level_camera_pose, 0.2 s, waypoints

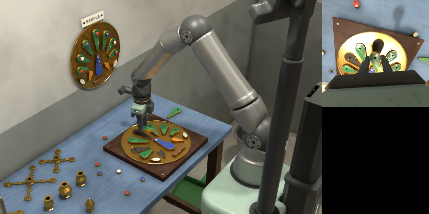R -72 1050 1447, 0 100 0, 33 0 94, 33. Camera 1124, 0 55 83, 100 0 0
R482762612500600500533500594033

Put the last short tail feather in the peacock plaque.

R479763599500600500498500600001
